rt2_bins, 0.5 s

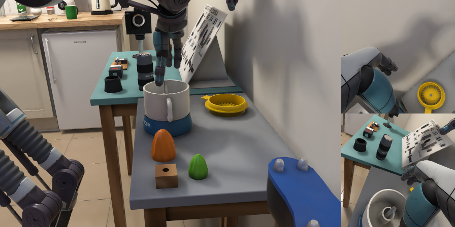R 540 -85 159, -8 0 -100, 4 100 0, 119, tips 21 -26 145, 30 141 147, 5 141 148. L 638 88 311, 0 0 -100, -100 0 0, 119, tips 22 14 152, 30 -130 154, 6 -130 154. Camera 678 -904 399, -14 91 -40, 99 14 -4

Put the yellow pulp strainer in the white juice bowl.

0 185 153 126 146 119 120 10 128 139 134 128 115 133 128 114 132 128 128 128 128 128 128 0 128 128 128 128 128 128 128 128 128
